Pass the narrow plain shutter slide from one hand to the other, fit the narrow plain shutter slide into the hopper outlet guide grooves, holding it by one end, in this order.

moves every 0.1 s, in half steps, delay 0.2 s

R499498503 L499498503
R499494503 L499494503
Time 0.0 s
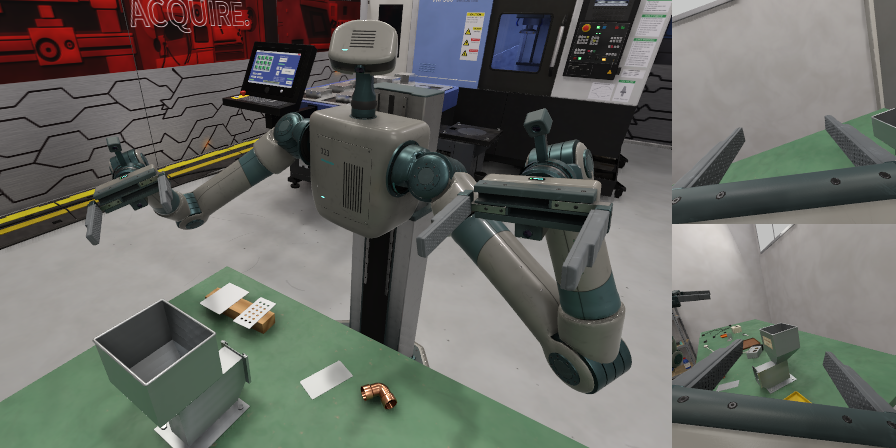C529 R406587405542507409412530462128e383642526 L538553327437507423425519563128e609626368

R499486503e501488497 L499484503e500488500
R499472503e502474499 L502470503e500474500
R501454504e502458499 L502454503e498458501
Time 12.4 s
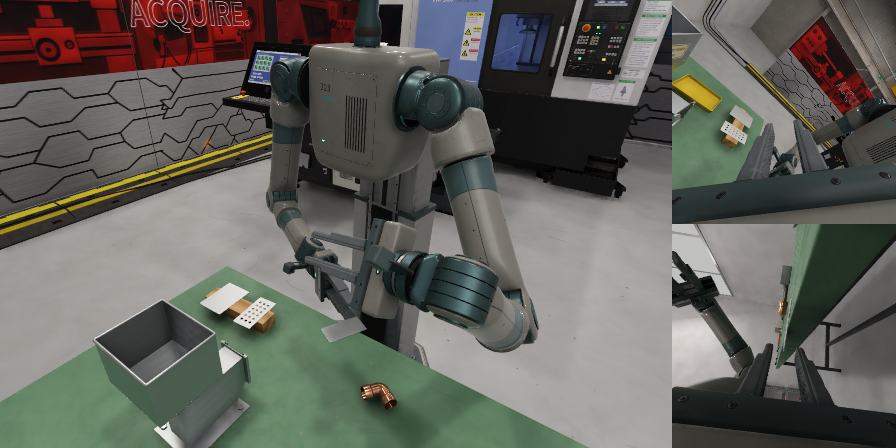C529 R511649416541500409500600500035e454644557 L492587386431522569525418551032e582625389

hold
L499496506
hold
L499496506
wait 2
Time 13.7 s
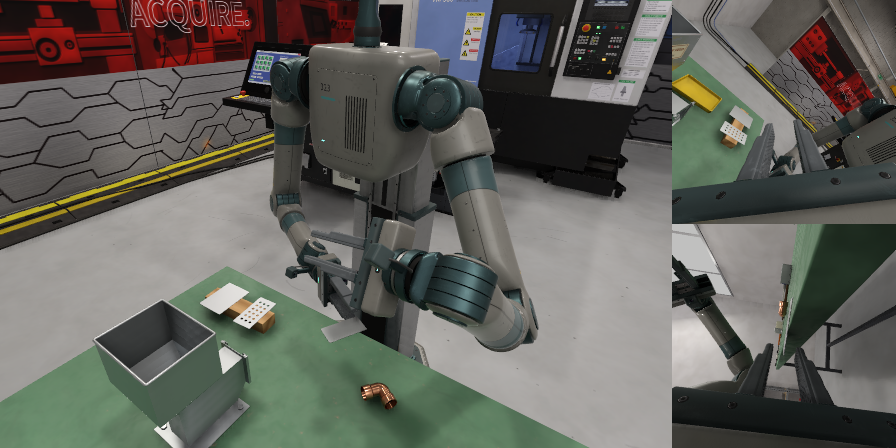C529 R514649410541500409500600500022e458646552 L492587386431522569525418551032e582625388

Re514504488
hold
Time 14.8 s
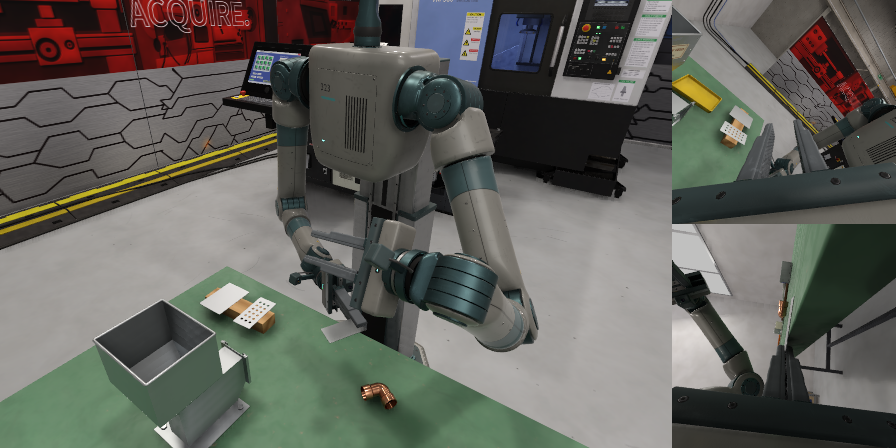C529 R517649405541500409500600500000e463647547 L492587386431522569525418551032e582625388

R479404497485494510500e492500488
R470390494475488517500
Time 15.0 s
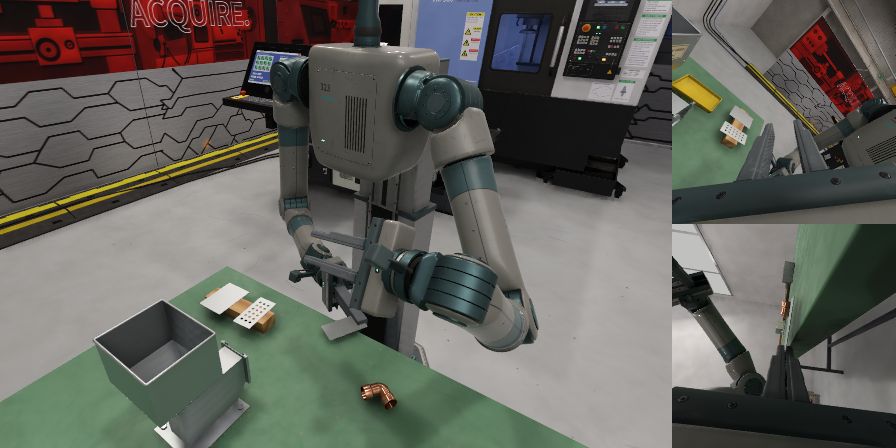C529 R517646405541500409500600500000e466647548 L492587386431522569525418551032e582625389

R460386490467484519500
R456384488462482523500
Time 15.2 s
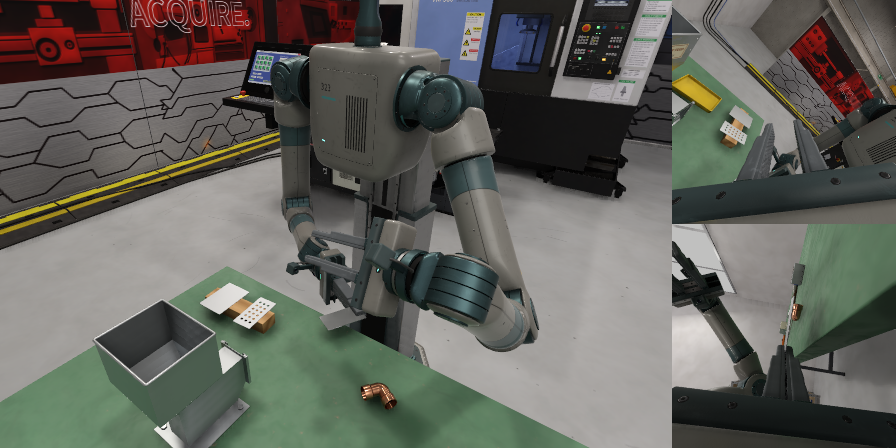C529 R515638404543498410497600496000e467647548 L492587386431522569525418551032e582625389

R455386489462482523500
R457390490462482523500
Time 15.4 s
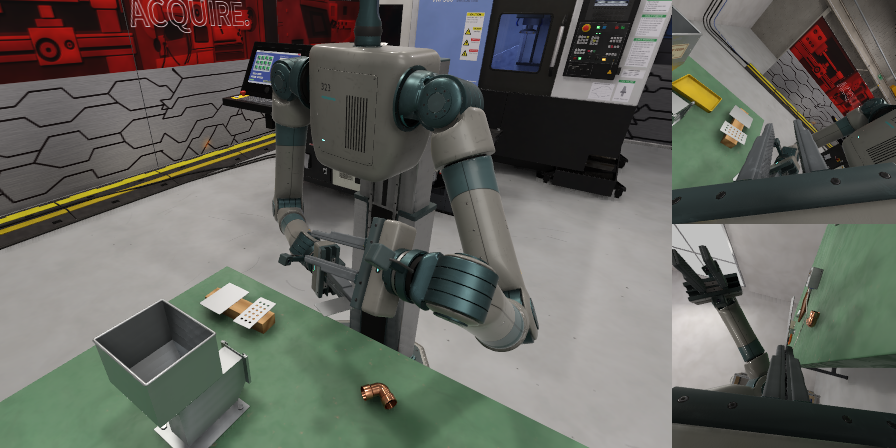C529 R512630403547493412492599487000e460647545 L492587386431522569525418551032e582625389

R460394493464482522500
R460400493464484522500
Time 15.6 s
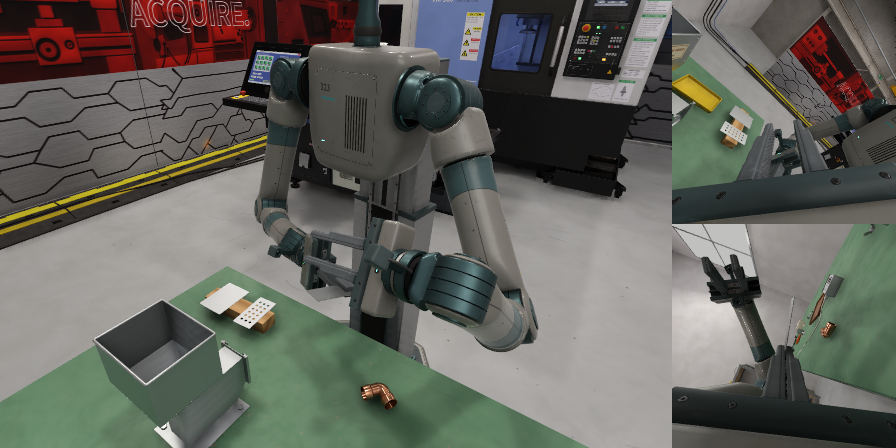C529 R509621402551487415487596477000e447645539 L492587386431522569525418551032e582625389

R460404493467484522500e291372377
R462412494470486520500e322366388
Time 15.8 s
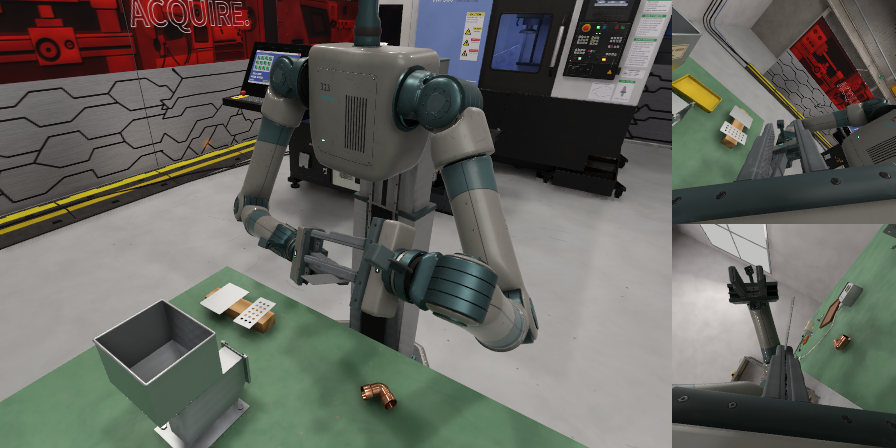C529 R506613401556482419482593467000e432641532 L492587386431522569525418551032e582625389

R469426497475488517500e365382409
R481444501482490512500e408408434
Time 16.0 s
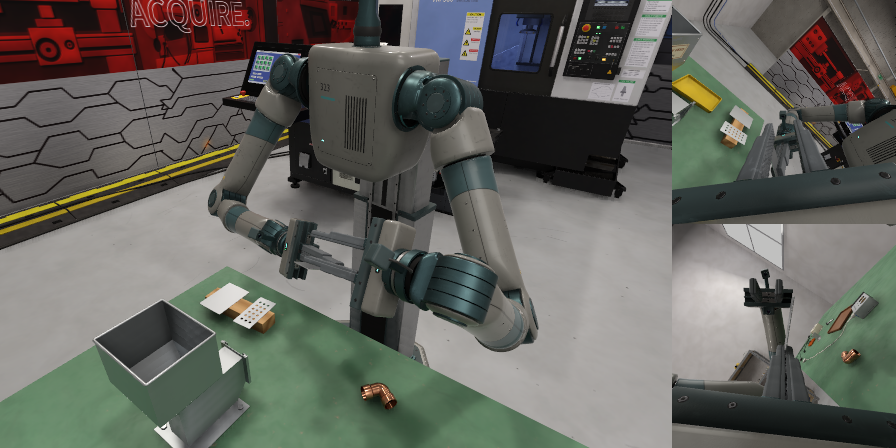C529 R502606401560479423478588459000e416632523 L492587386431522569525418551032e582625389

R489466502e445440460
Re472466476
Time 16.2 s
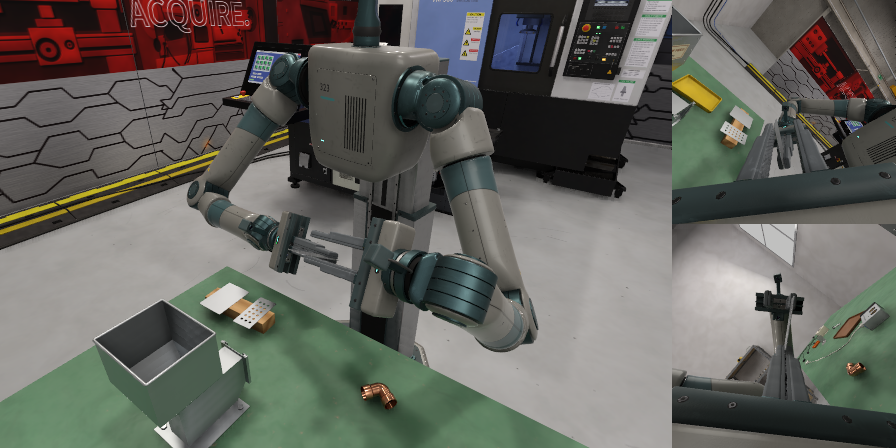C529 R500601400564477426476585452000e404623516 L492587386431522569525418551032e582625389

Re487484487
Re493492493
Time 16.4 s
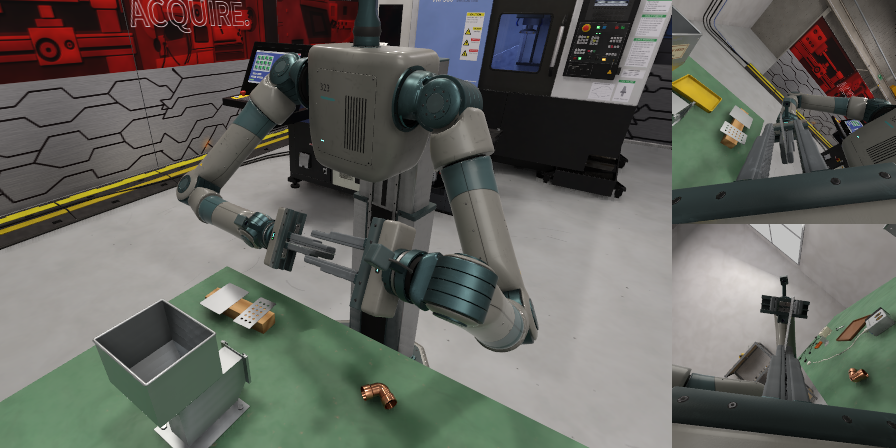C529 R499598400565476428475583450000e399618512 L492587386431522569525418551032e583625389

Re497496495
Re498496497
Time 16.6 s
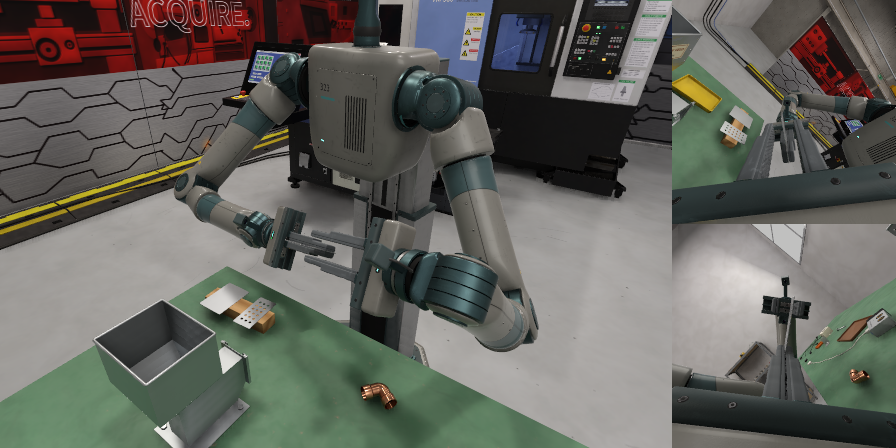C529 R499598400566476429475582449000e398616511 L492587386431522569525418551032e583625389

Re498496497
Re498496497
Re498496497
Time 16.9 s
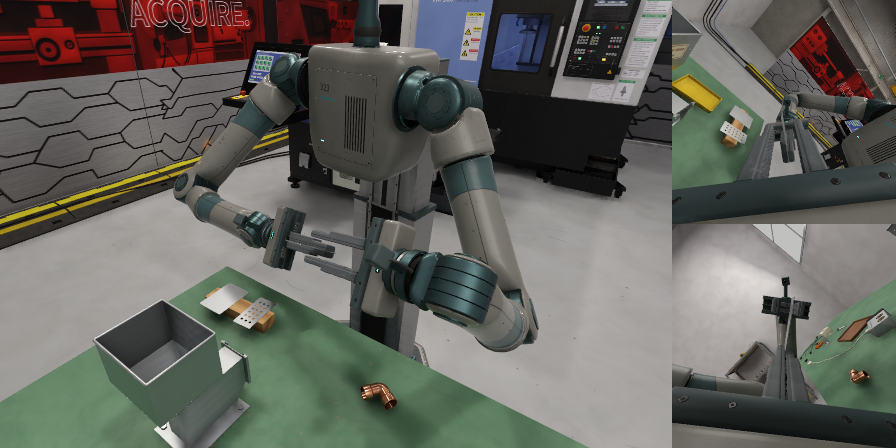C529 R499598400566476429475582449000e398616511 L492587386431522569525418551032e583625389

L496500508
L485502517
L472508530
L458512542
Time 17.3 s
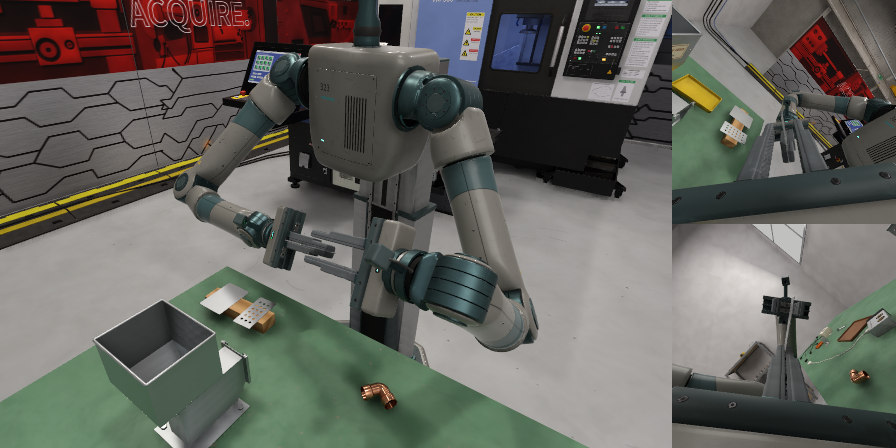C529 R499598400566476429475582449000e398616511 L492587386431522569525418551032e583625389

L453514548500502500488
L458512542
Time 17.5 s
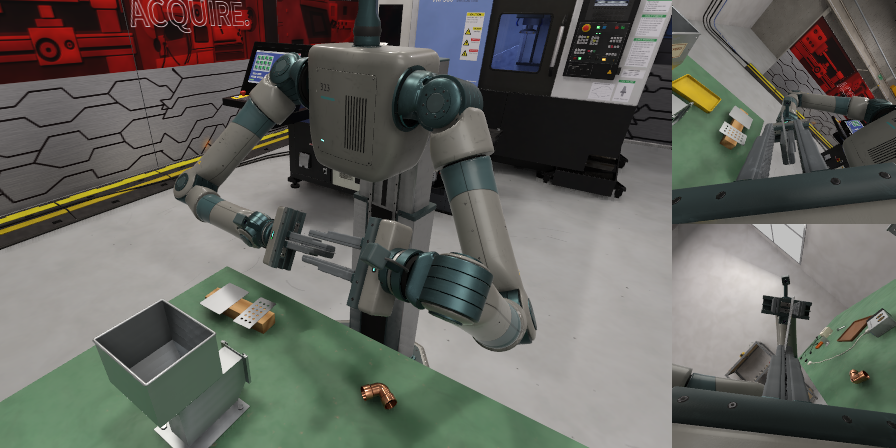C529 R499598400566476429475582449000e398616511 L490587388431522569525418551032e582626389

L469508533
hold
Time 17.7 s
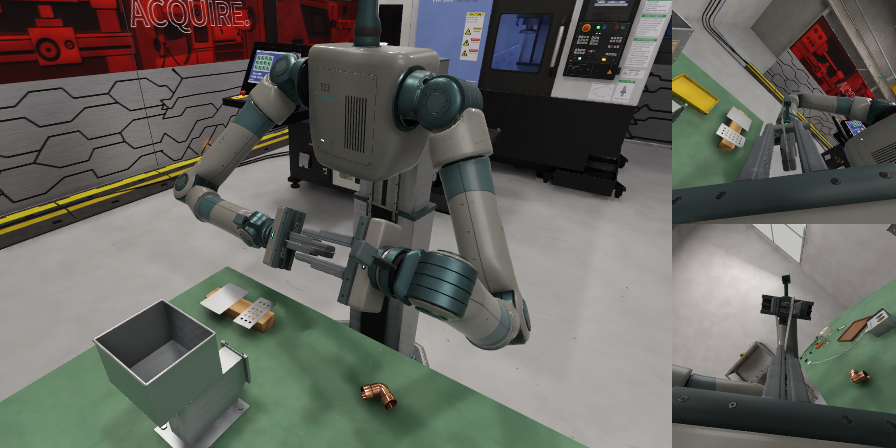C529 R499598400566476429475582449000e398616511 L487589391431522569525418551020e580627391

hold
L497500507
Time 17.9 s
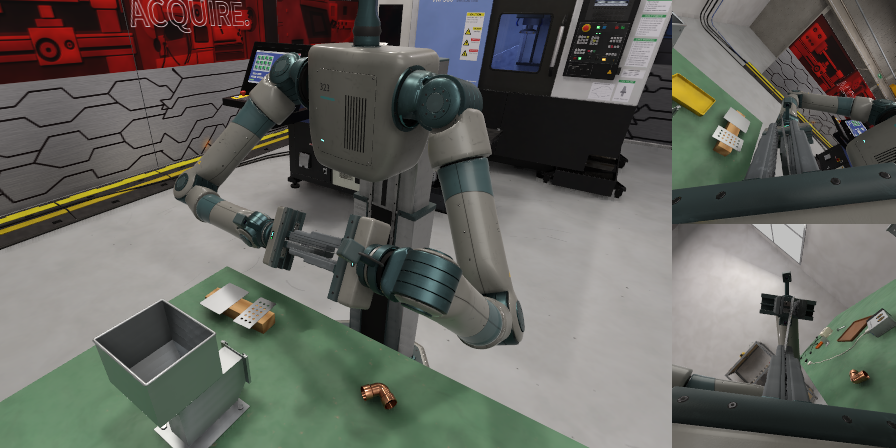C529 R499598400566476429475582449000e398616511 L484589394432522570525418551020e578628392

L499498506500500500480
hold
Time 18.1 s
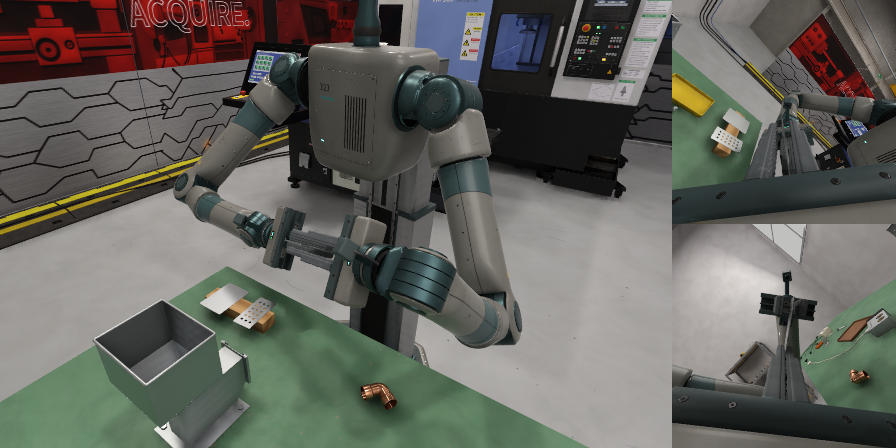C529 R499598400566476429475582449000e398616511 L483590395432522570525418551020e577629392

L499498503
hold
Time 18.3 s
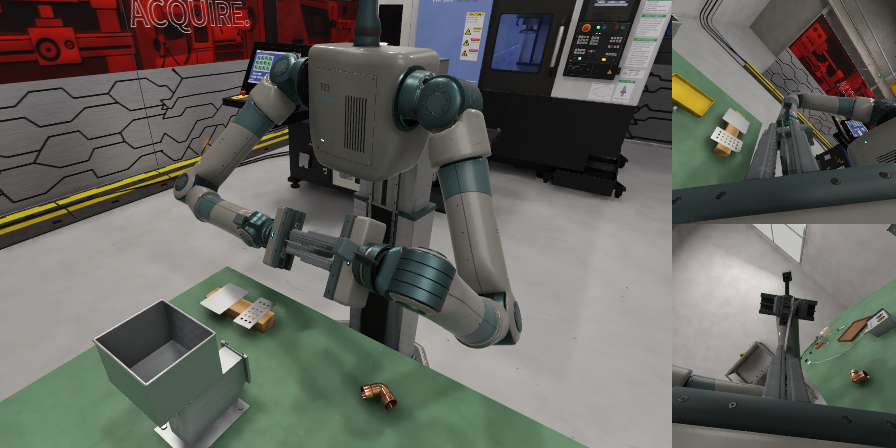C529 R499598400566476429475582449000e398616511 L483590395432522570525418551020e577629392

hold
hold
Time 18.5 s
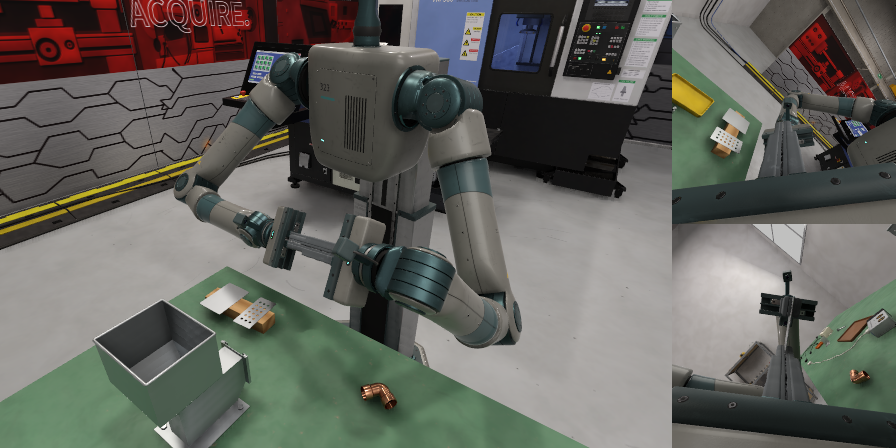C529 R499598400566476429475582449000e398616511 L483590395432522570525418551000e577629392

R499498503500500500540
hold
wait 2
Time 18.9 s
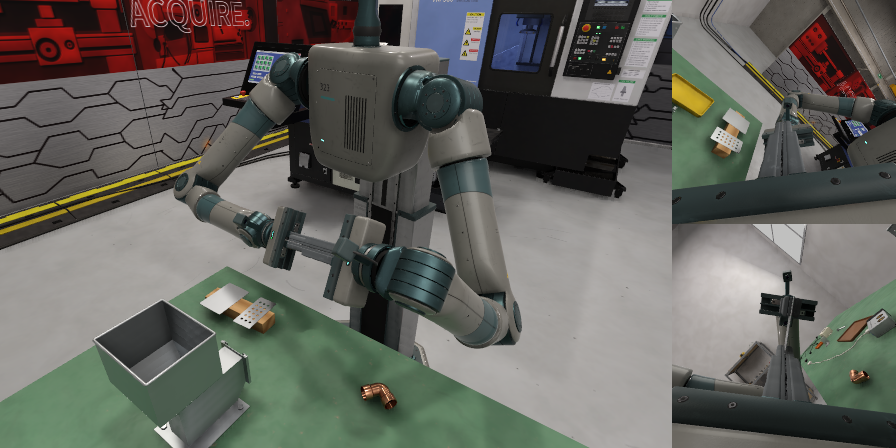C529 R499598400566476429475582449004e398616511 L483590395432522570525418551000e577629392

R495500511
R478506529
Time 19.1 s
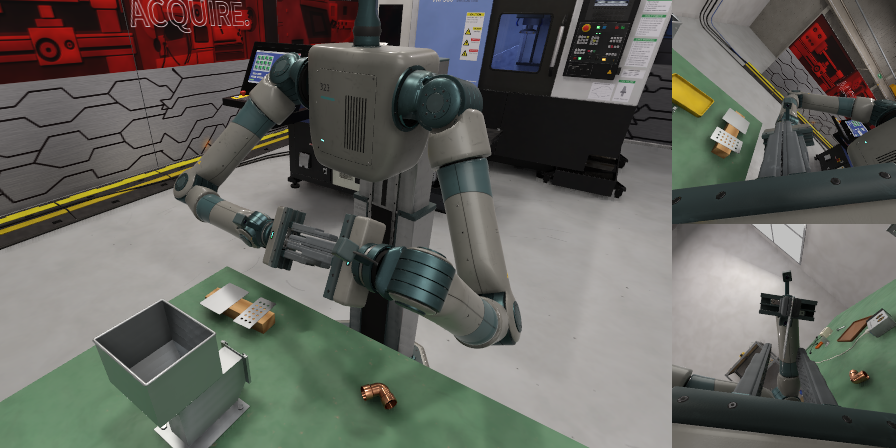C529 R499598400566476429475582449040e398616511 L483590395432522570525418551000e577629392

R455512544497500499500 L498500501498498501500
R425520557494506499500 L491502494493498507500
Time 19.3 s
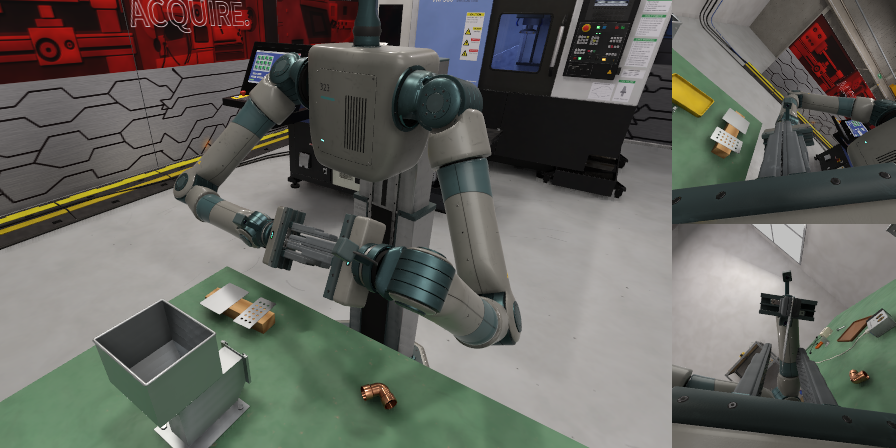C529 R499598400566476429475582449040e398616511 L483590395432522570525418551000e577629392

R409520551493510497500 L480506484487498516500
R416514532491514497500 L468510473479498526500e459516510
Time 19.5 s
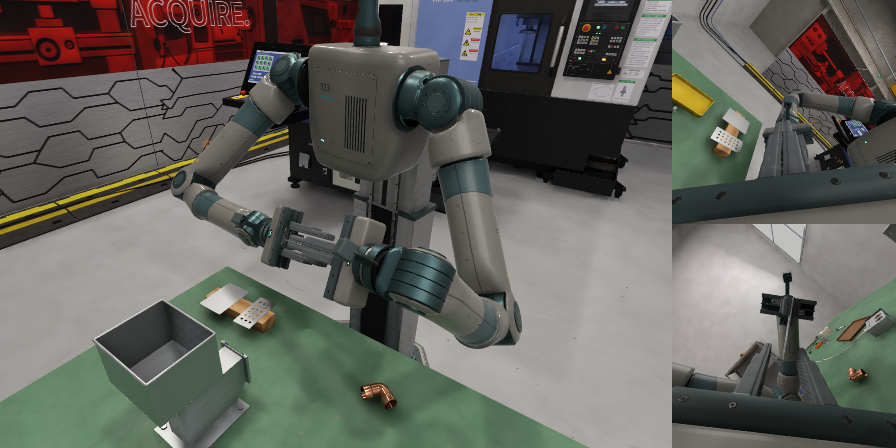C529 R496599403566476428475582449040e395613513 L483590395432522569525418551000e577629392

R435506510491514497500 L460514464472498533500
R461502499 L455516458468498538500
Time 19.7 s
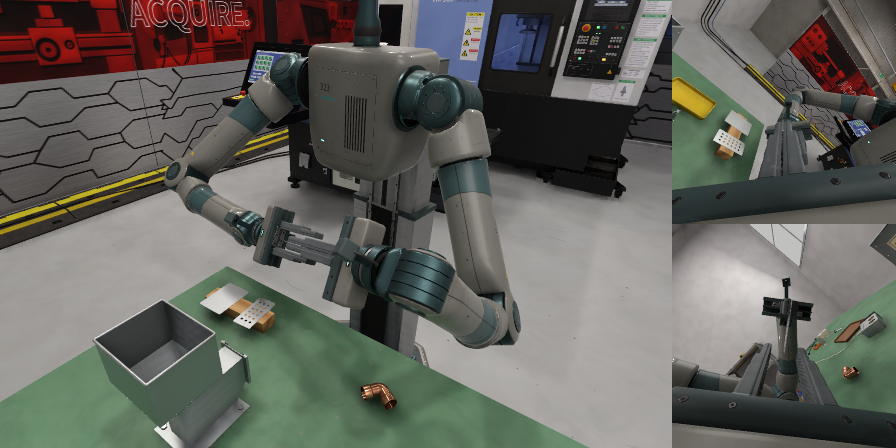C529 R490601407564474427474582448040e389608518 L482590394431522568527420553000e577629393

L452516453466498539500
L452516453467496541500
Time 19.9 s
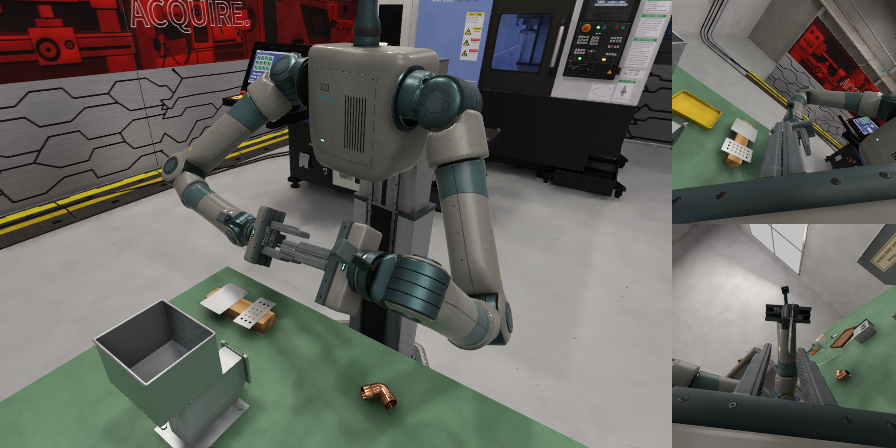C529 R484601408561472426473581447040e387607521 L479591392429521567533426558000e573631394

L453516454466496542500
L453516454464496540500
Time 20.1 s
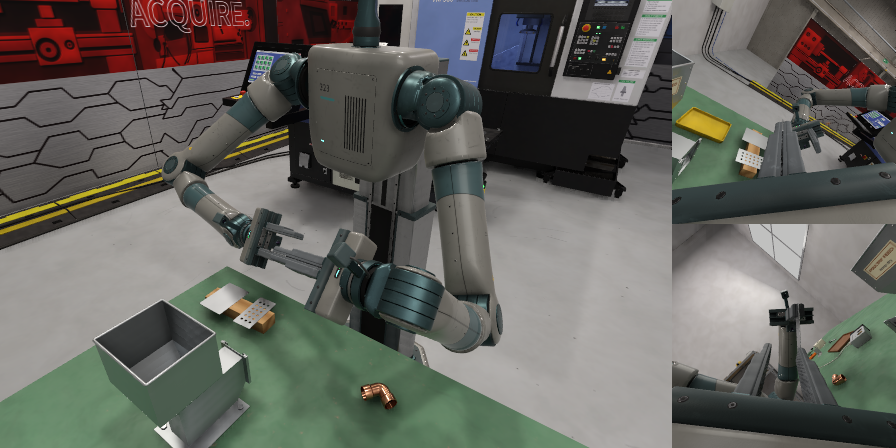C529 R481602408559471425472580447040e387606522 L475593388426519565540435565000e569632395

L453516454464496540500
L450516454464496540500e443506512
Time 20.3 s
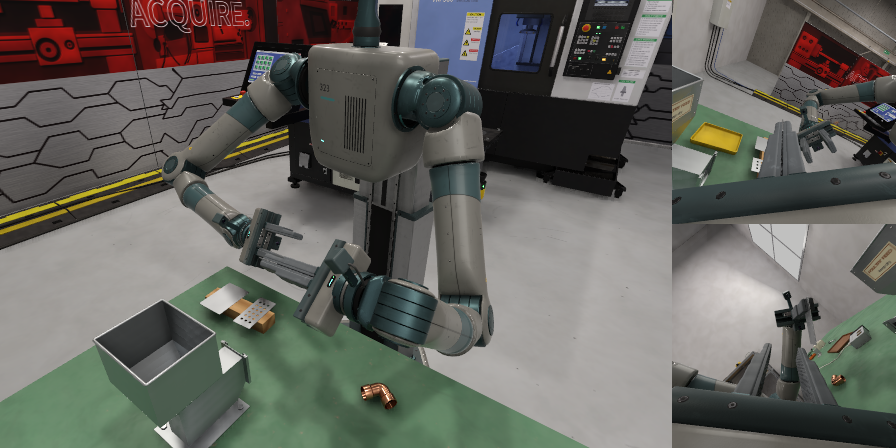C529 R481602408559471425472580447040e387607522 L471594384424516563547446570000e566633396

L453516454464496540500e443506512
L454516456464496540500
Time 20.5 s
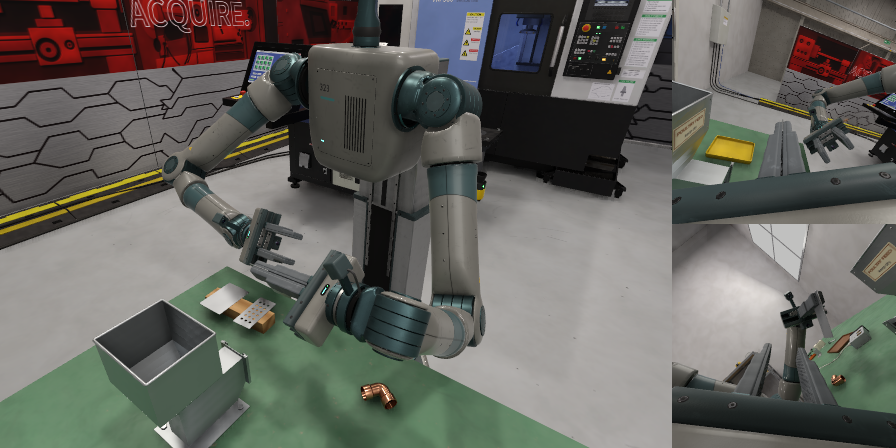C529 R481602408559471425472580447040e387607522 L468596381422513561551458575000e562634397

L456518459468496538500
L460524464470496534500
